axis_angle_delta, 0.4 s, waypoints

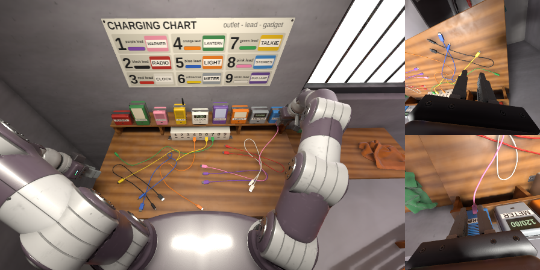R 597 -411 982, 30 0 -95, -1 100 0, 25. L 300 419 1027, 24 -20 -95, 49 87 -6, 26. Base. Head 0 52. Camera 18 0 1623, 61 0 -79, 0 -100 0

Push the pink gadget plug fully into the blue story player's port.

right position: 1.2 0.5 -2.6; rotation: 0.01 -0.62 -0.78 7.3
left position: 0.0 -0.1 0.0
base: 0.0 0.0 0.0
